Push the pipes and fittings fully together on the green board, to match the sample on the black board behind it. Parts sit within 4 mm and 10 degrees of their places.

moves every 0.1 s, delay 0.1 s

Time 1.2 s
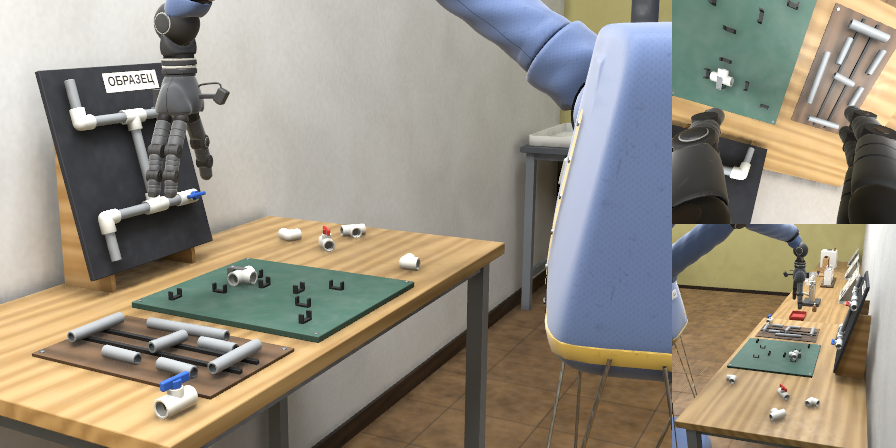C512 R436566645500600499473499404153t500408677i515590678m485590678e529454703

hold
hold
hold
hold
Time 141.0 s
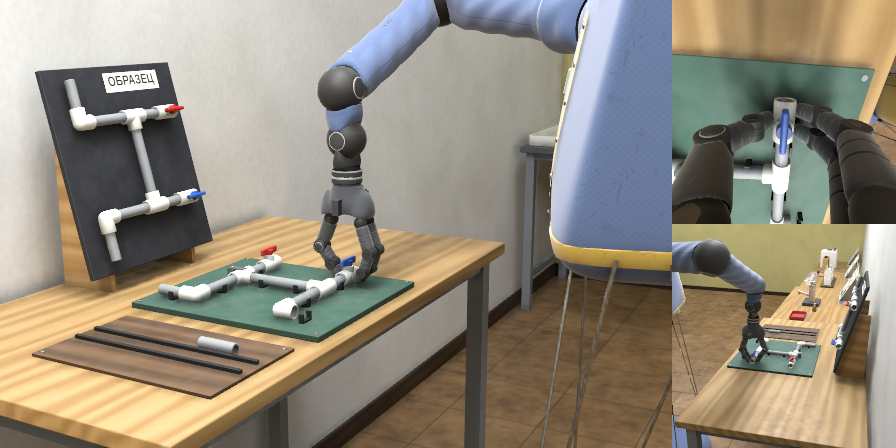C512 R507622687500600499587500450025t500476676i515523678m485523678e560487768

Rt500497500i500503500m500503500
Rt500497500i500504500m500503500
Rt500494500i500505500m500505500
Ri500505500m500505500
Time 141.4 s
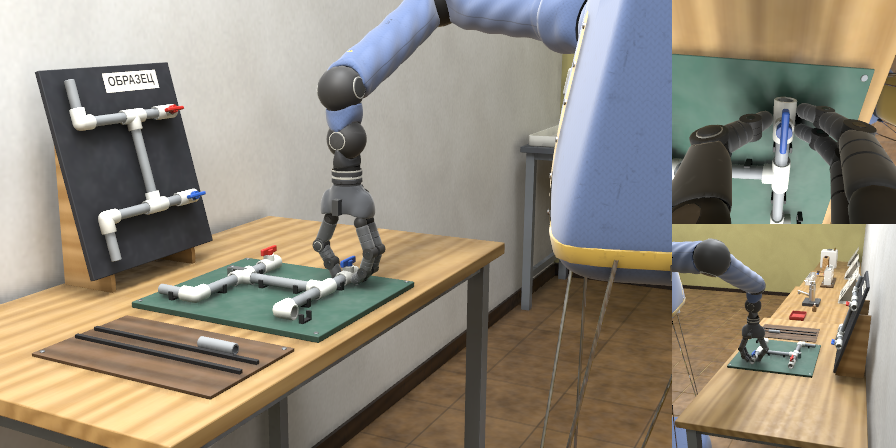C512 R507621687500600499587500450033t500472676i515527678m485527678e560487768

hold
Rt500498500
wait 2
R501498499
R501491499
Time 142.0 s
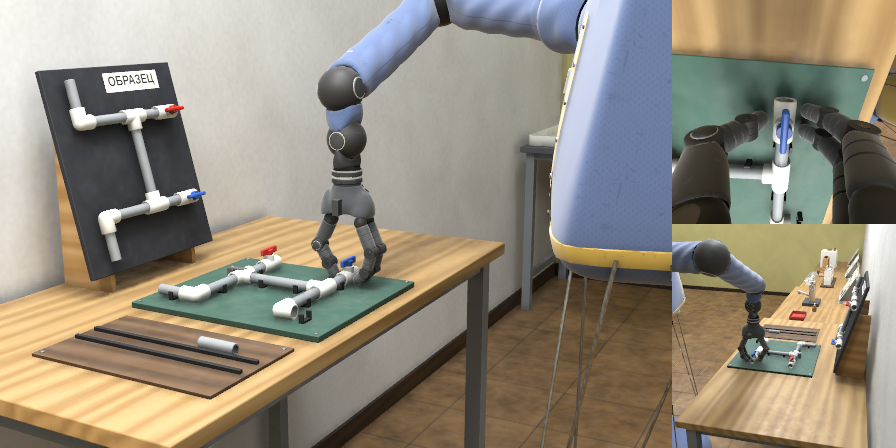C512 R507621687500600499587500450040t500468676i515531678m485530678e560487768

R500484497e504490501
R496479489
R489478478t500495500i500505500m500505500
R481480464t500487500i500513500m500514500
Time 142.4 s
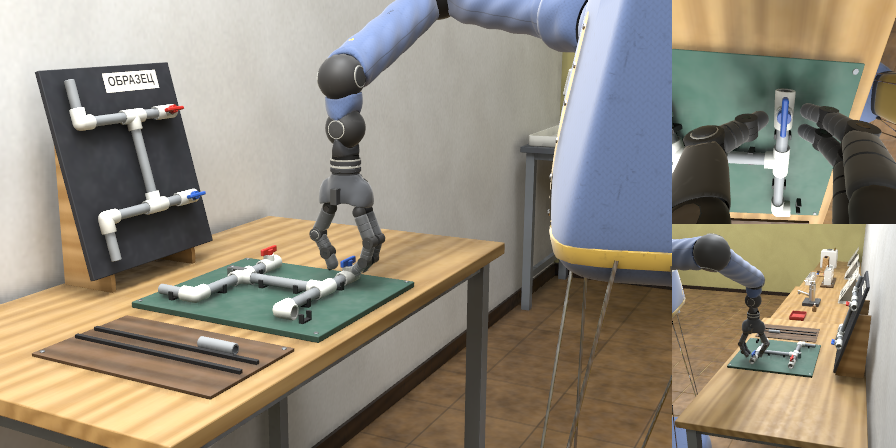C512 R505614683500600499587500450042t500467676i515532678m485531678e557482765

R475484454501498500500t500479500i500521500m500521500e456489468
R472488449500497500500e453490462
R471490447500497500500t500490500e454494460
R473493448500497500500i500504500m500504500e457499460
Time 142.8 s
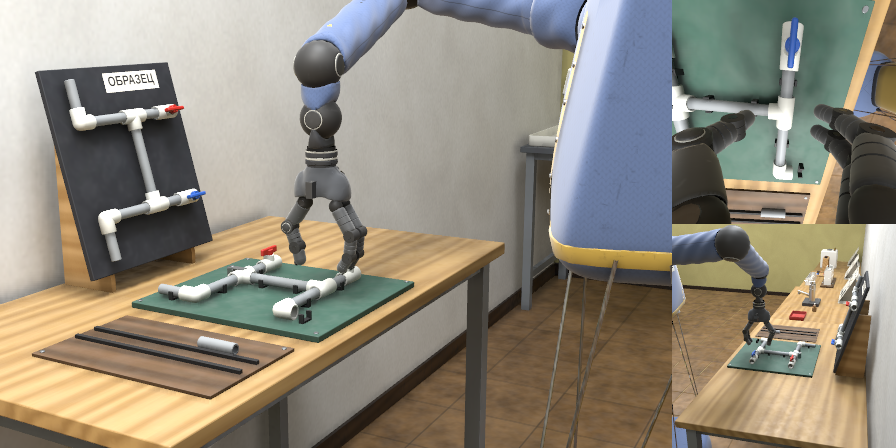C512 R492608662500600500588500453082t500447676i515551678m485551678e535477749

R473495448500497501500e461499461
R472496448500497501500e462500457
R472497448500497500500e465500458
R472498447499497500500e467502455
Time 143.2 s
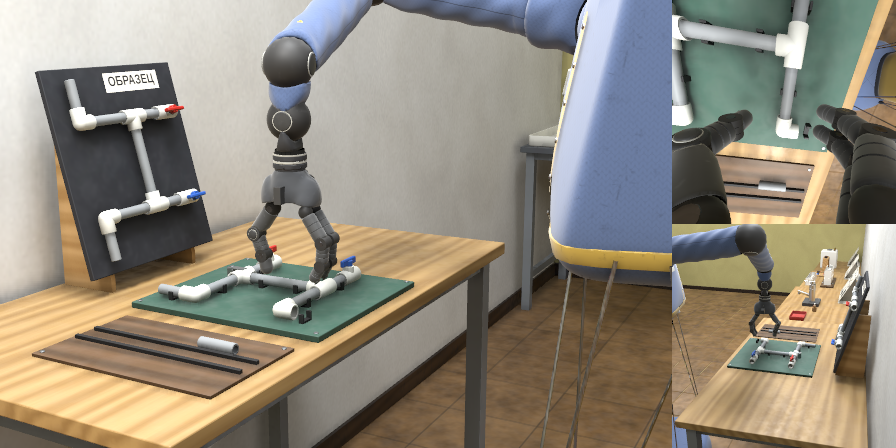C512 R479607640501600500590500457084t500446676i515552678m485552678e517476729

R471499447499497501500
R472500447500497501500
R473502449500497501500
R475503452500497501500e477507455
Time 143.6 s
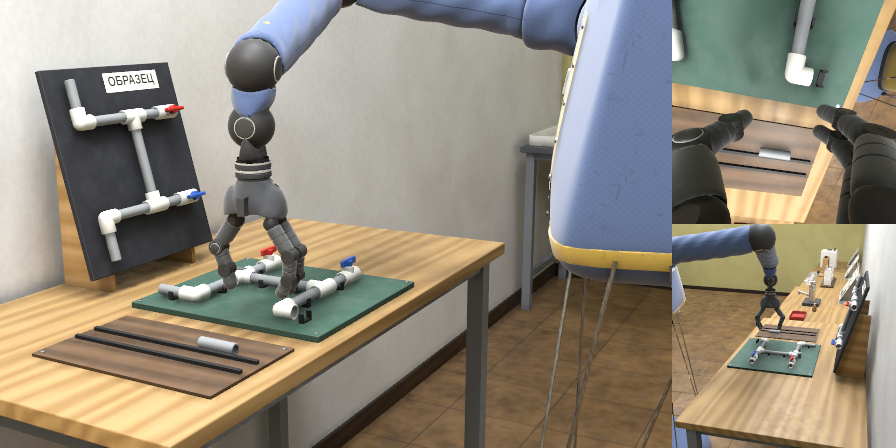C512 R465608617501600500592499461084t500446676i515552678m485552678e503478708

R477504457e481506459
R482505465500499501500e486507468
R486506473499499501500
R491505482
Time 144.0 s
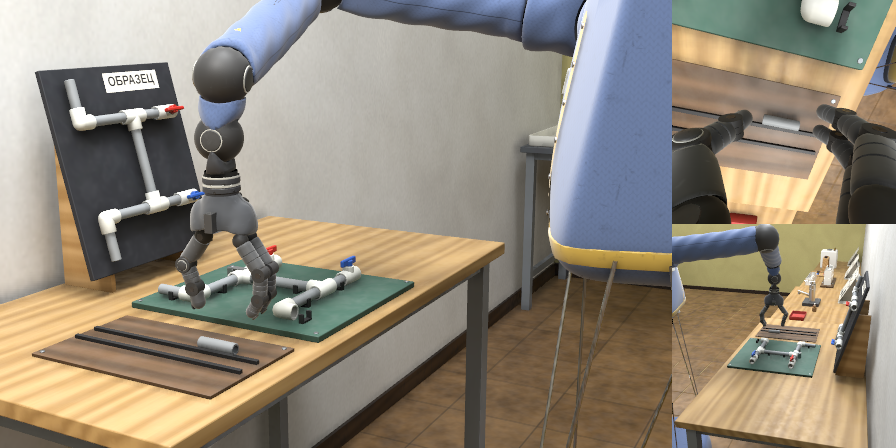C512 R456610601501600500593499464084t500446676i515552678m485552678e496481692

R495505489
R498504494
R500502497
hold
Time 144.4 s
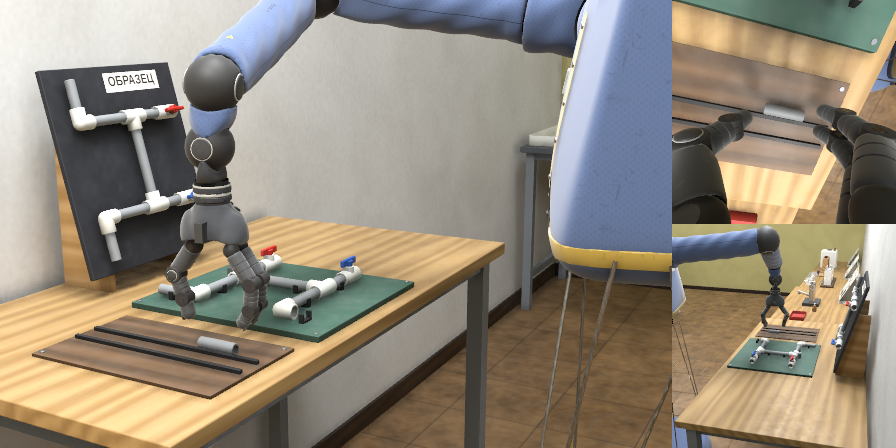C512 R454613598500600500593500464084t500446676i515552678m485552678e494483689

hold
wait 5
R501499500
hold
hold
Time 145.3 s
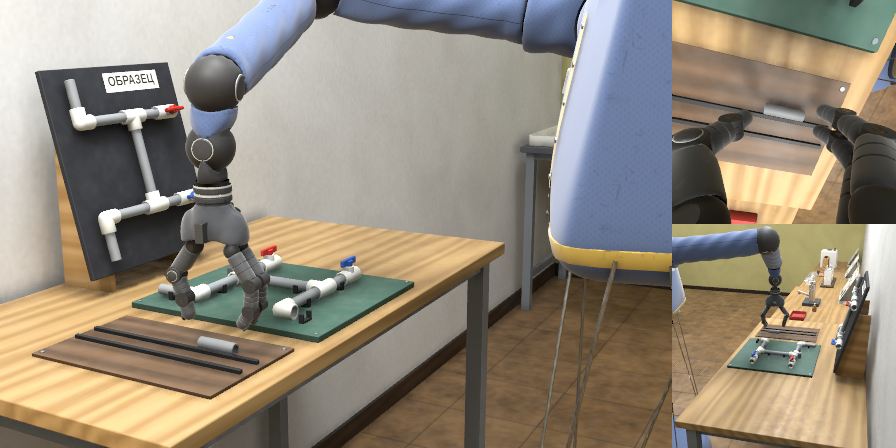C512 R455613599500600500593500464084t500446676i515552678m485552678e495483690

hold
R501505499
R501511499501499500500
R501515499
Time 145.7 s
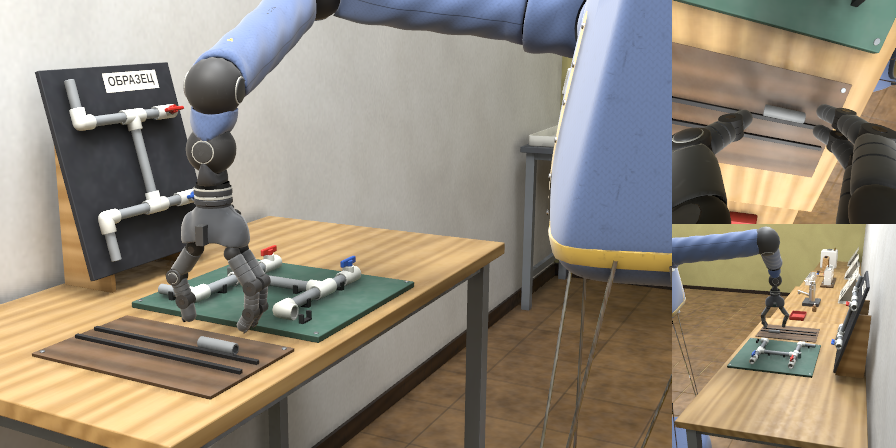C512 R455615599500600500593500464084t500446676i515552678m485552678e494485689

R501516498
R502514499
R501510500
R500506500
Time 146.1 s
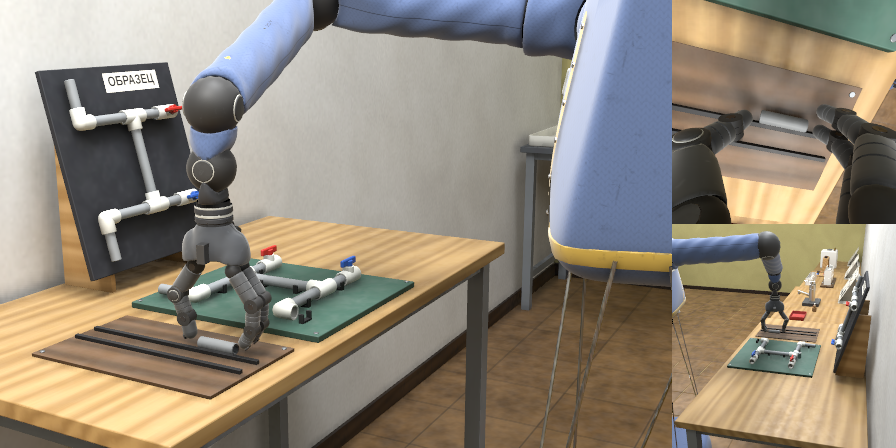C512 R455622599500600500594500465084t500446676i515552678m485552678e493489688

R501504499t500505500i500496500m500496500
Rt500512500i500488500m500488500
Rt500512500i500488500m500488500
Rt500512500i500488500m500488500
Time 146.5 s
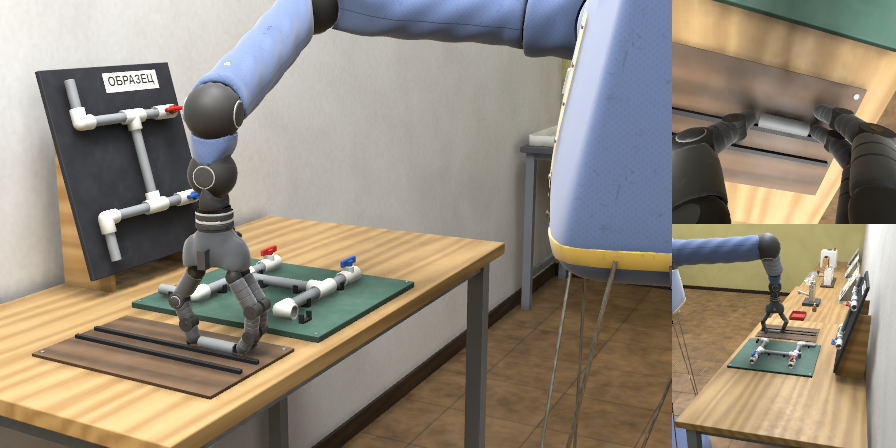C512 R455623599500600500594500465066t500455676i515543678m485544678e493490688

Rt500501500i500501500m500499500
Rt500503499i500500499m500497499
Rt500506499i500499500m500493499
Rt500508499
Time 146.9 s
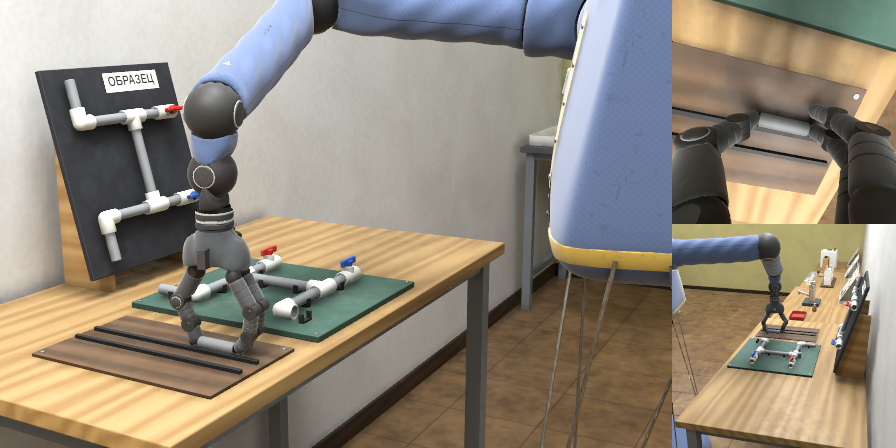C512 R455623599500600500594500465064t500457676i515541678m485544678e493490688

Rt500509499i500495500m500490499
Rt500509499i500495499m500489499
hold
Rm500488499
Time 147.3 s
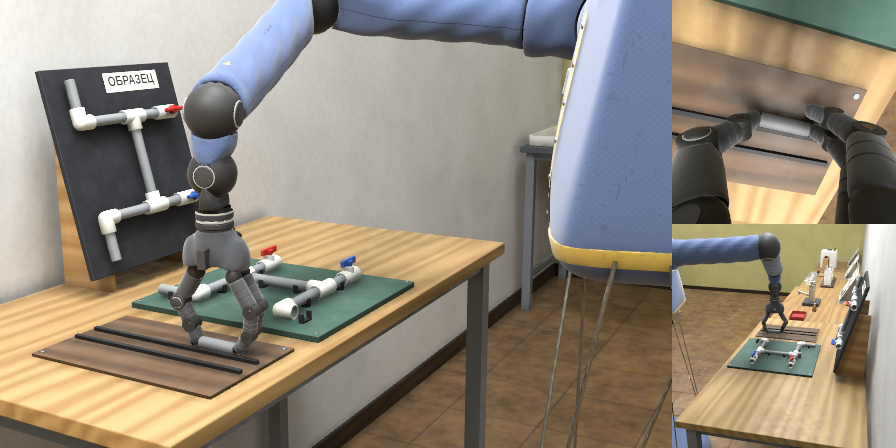C512 R455623599500600500594500465059t500459676i515535677m485545678e493490688

hold
R500498499
R500492499
R501486499e501491500
R502482501e502489502
R503482503e503490505
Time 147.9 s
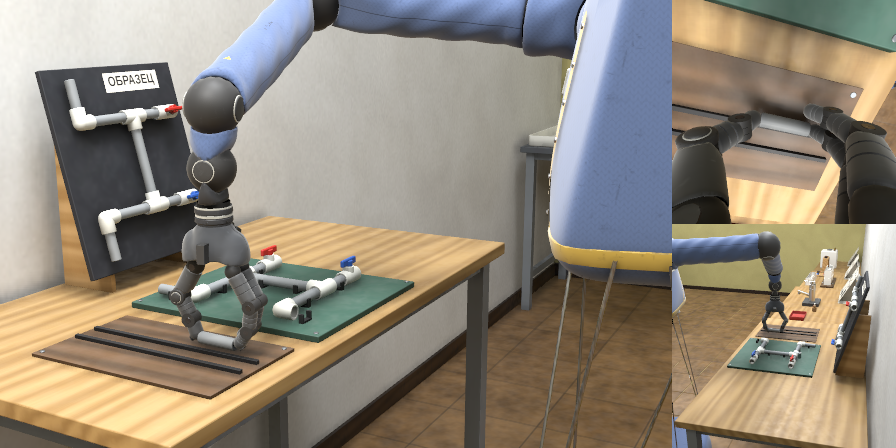C512 R455619599500600500594500465059t500459676i515535677m485545679e494486689

R505486506e504492509
R506492508e504495510
R506498509
R506504508
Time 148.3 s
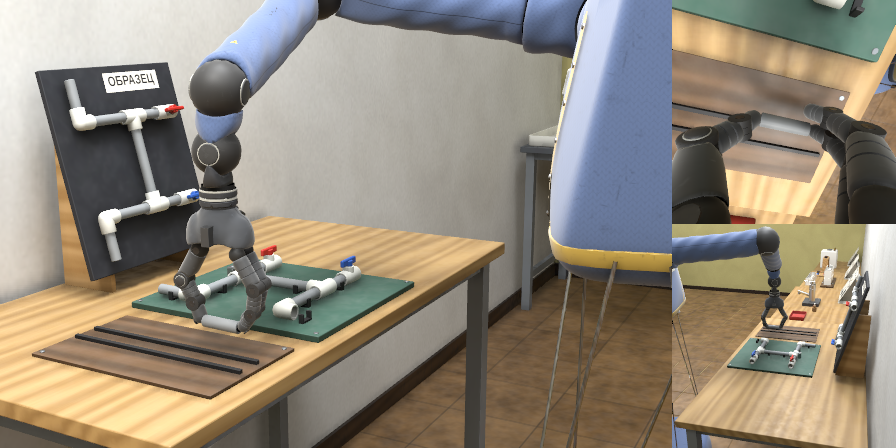C512 R457614602500600500593500465059t500459676i515535677m485545679e496483693

R505510506
R504514504
R502514502
R501512500
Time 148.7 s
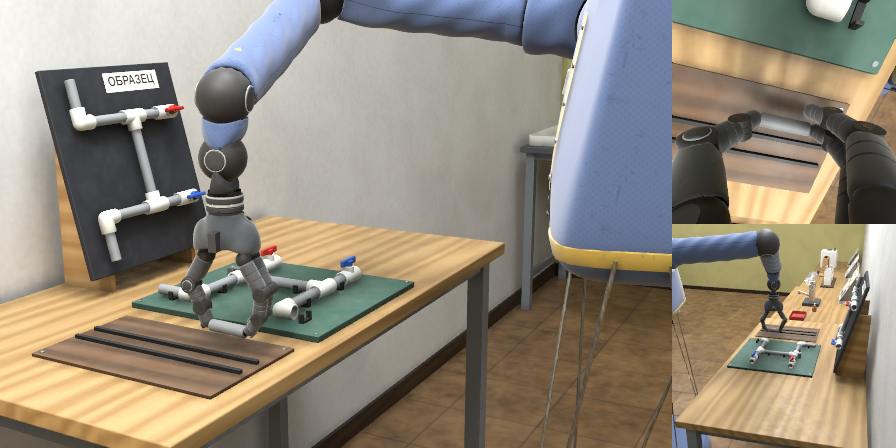C512 R459619605500600500594500465059t500459676i515535677m485545679e496487695

R501507498
R501503498t500506499m500490499
Rt500502500m500497500
Rt500499500i500501500m500501500
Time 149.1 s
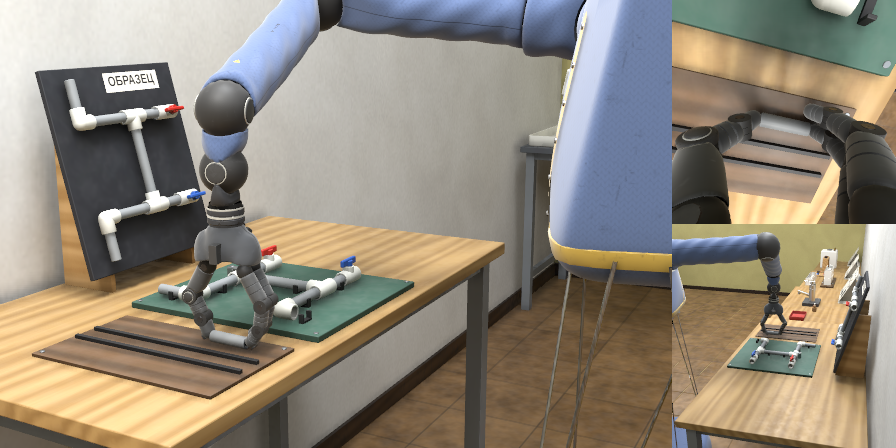C512 R459623605500600500593500465059t500458676i515535677m485545679e496489695

Rt500498500i500502500m500502500
Rt500497500i500504500m500503500
Rt500496500i500505500m500504500
Rt500490500i500515501m500510500
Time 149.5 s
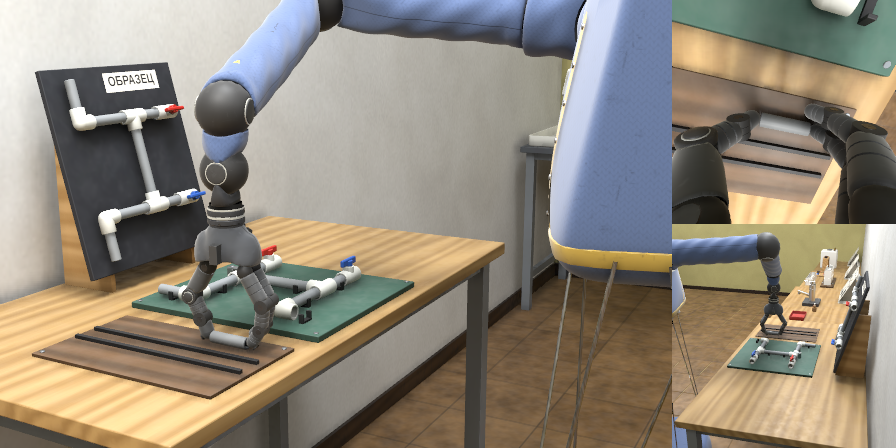C512 R459623605500600500593500465065t500456677i515537677m485548679e496489695

Rm500506500
Rm500502500
Ri500505500m500498499
Ri500502500
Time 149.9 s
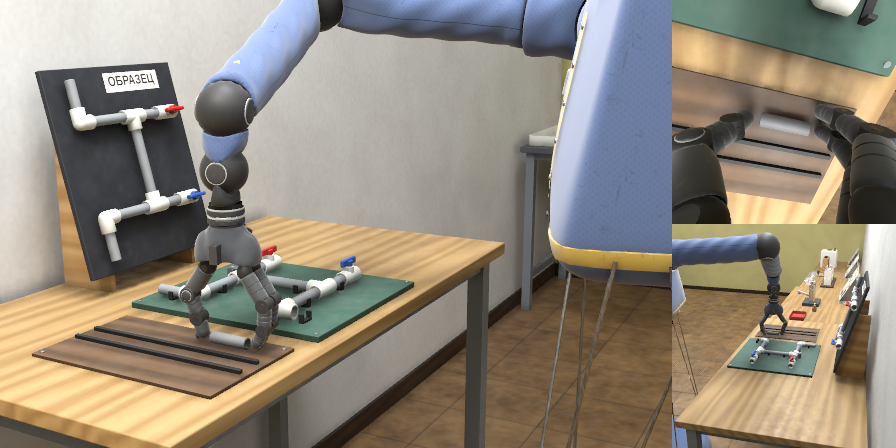C512 R459623605500600500594500465083t500447677i515551678m485553679e496489695

hold
hold
R501492499
R501485499
R502483497500495500500
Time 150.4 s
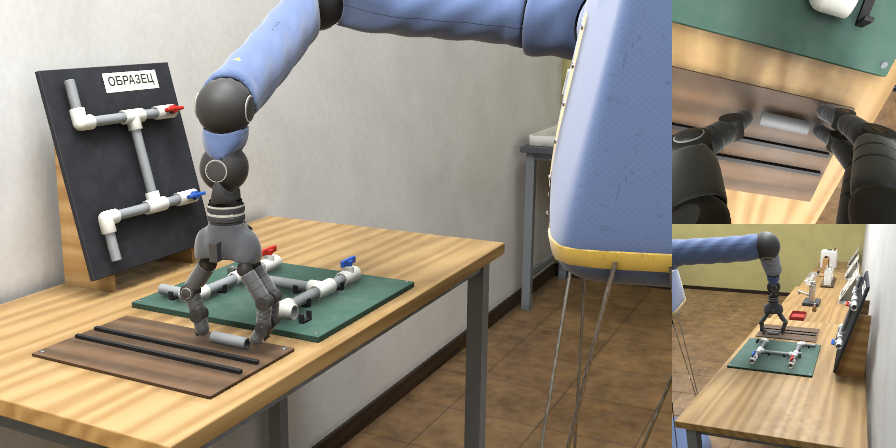C512 R459620605500600500594500465083t500447677i515552678m485552678e496487695

R504485495500488500500t500504500i500496500m500496500
R505489494500479500500t500512500i500488500m500488500e500486494
R505493494500471500500t500512500i500488500m500488500e500484493
R505495494500468500500t500512500i500488500m500488500
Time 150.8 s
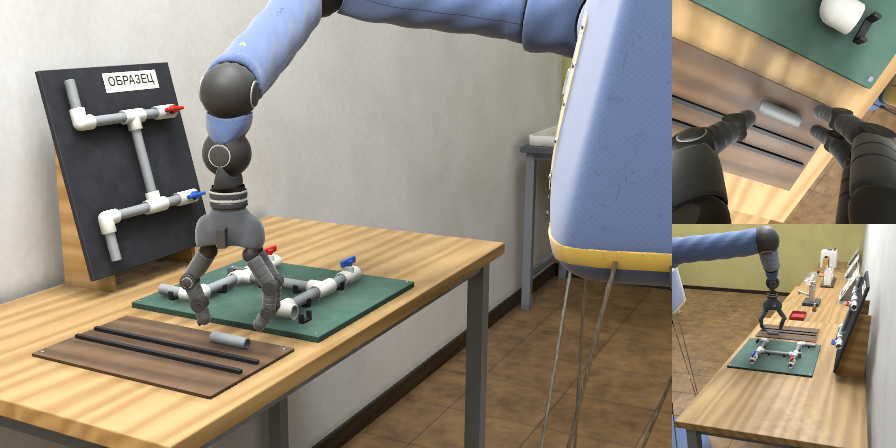C512 R460615603500600500600500495065t500456677i515543678m485543678e496480693

R505496494500468500500t500512500i500488500m500488500
R504495495500471500500t500512500i500488500m500488500
R504495495500474500500t500511500i500488500m500488500
R505497494500478499500t500503499i500498500m500498500
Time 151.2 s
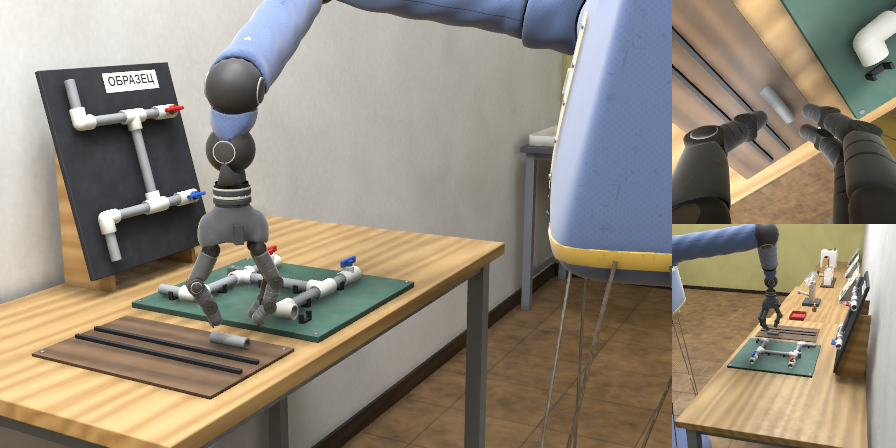C512 R462614601499600500592501539037t500470677i515529678m485529678e496475690

R505498495500483500500t500503500i500498500m500498500
R504498495500489500500t500502500i500499500m500499500e499496493
R504498495500495500500t500506499i500495499m500495499e499497493
R503499495500498500500t500501500i500499500m500499500
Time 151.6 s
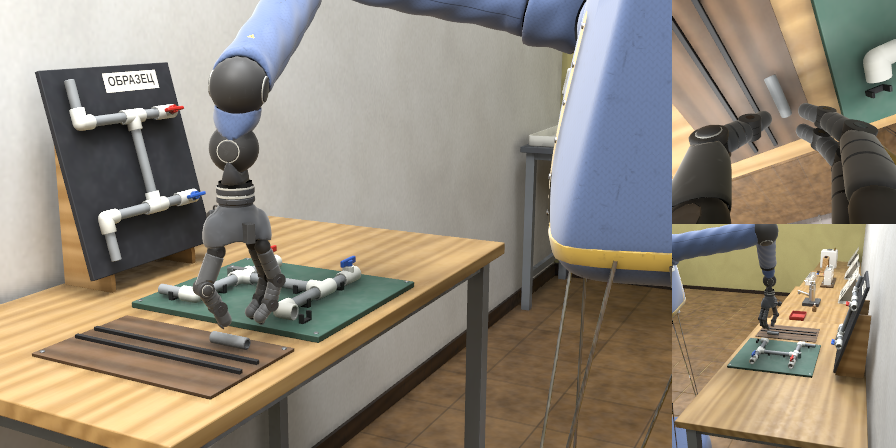C512 R463613599500600500584500555031t500473676i515527678m485527678e496472687

R502500497t500504499i500497499m500497499
Rt500499501i500499501m500499501
R501500499t500502500i500498500m500499500
Rt500498501i500500501
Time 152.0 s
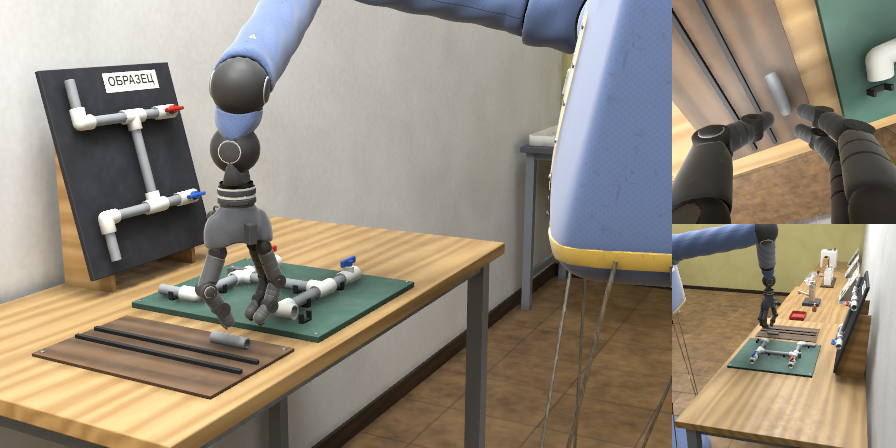C512 R464614599500600500583500556028t500475676i515525678m485525678e496473687

hold
Rt500498500
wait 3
R501504498
R502510497
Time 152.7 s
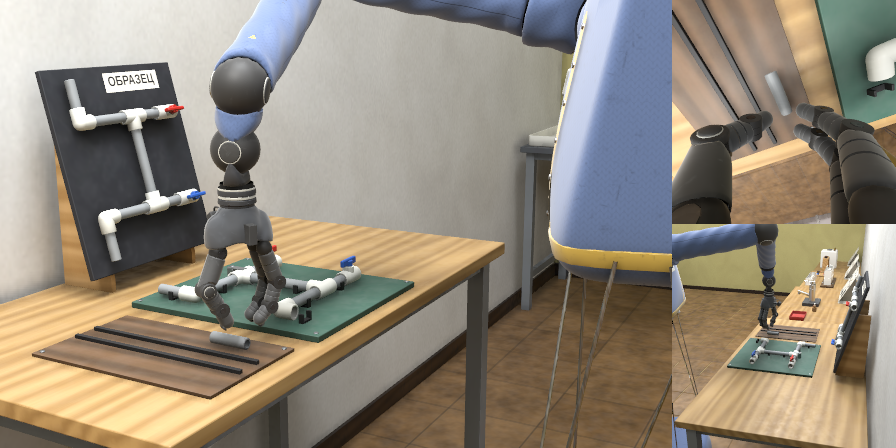C512 R464614599500600500583500555029t500473676i515525679m485525678e496473687

R502514498
R501515498
R501514499
R501512499
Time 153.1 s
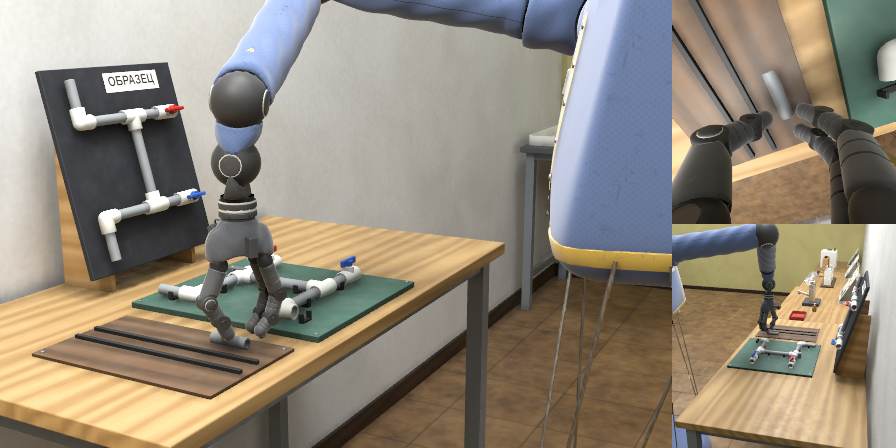C512 R464620598500600500583500555029t500473676i515525678m485525678e494478686

R501507499
R501503499t500504500i500495499m500497500
Rt500505500i500494499m500496500
Ri500494500
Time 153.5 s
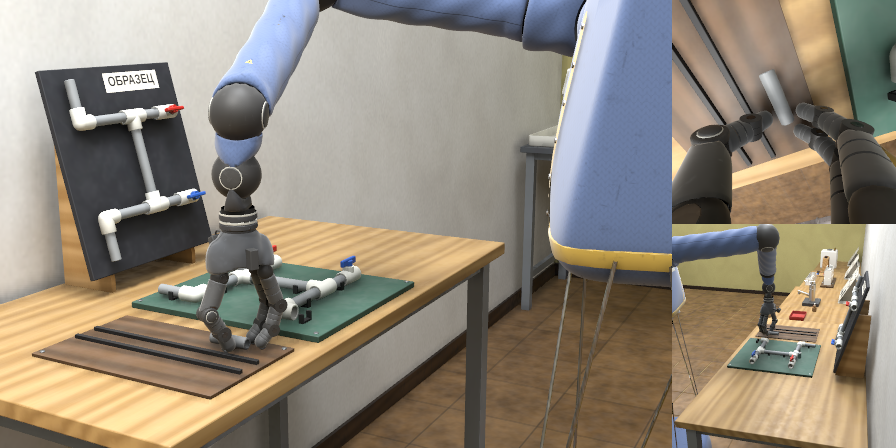C512 R464623598500600500583500555026t500475676i515523678m485523678e494480686

Rt500505500i500495500m500496500
Rt500505500i500496500m500496500
Rt500505500i500495500m500496500
Rt500505500i500495500m500496500
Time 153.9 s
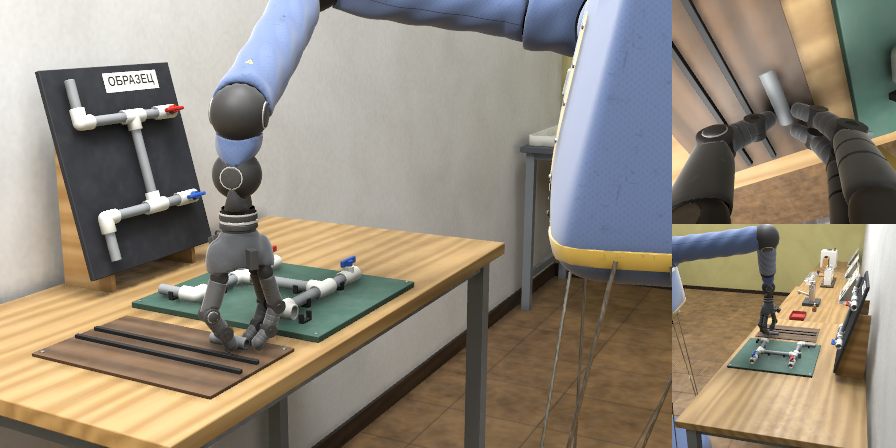C512 R464623598500600500583501555016t500480677i515517678m485519678e494480686

Rt500501500i500501500m500496501
Ri500501500m500496501
Rt500504499i500497499m500500499
Rt500508497i500492498m500498498
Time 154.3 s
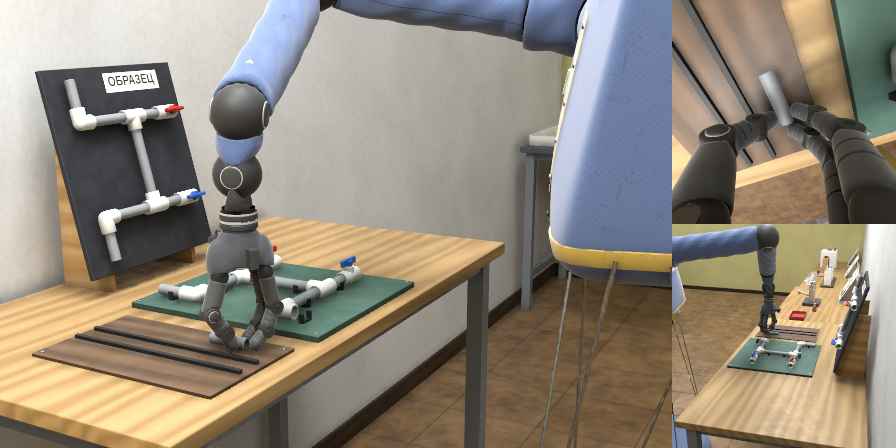C512 R464623598500600500583501555014t500480677i515517678m485515678e494480686

Rt500511496i500490497m500495497
Rt500511496i500490497
hold
hold
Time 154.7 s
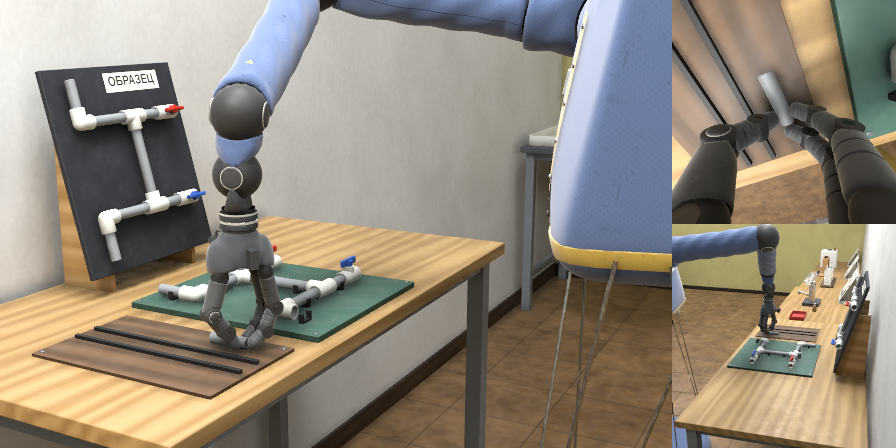C512 R464623598500600500583500555008t500483676i515516678m485510676e494480686

R501494499
R502486499
R506479502i500487495m500499500
R513476507
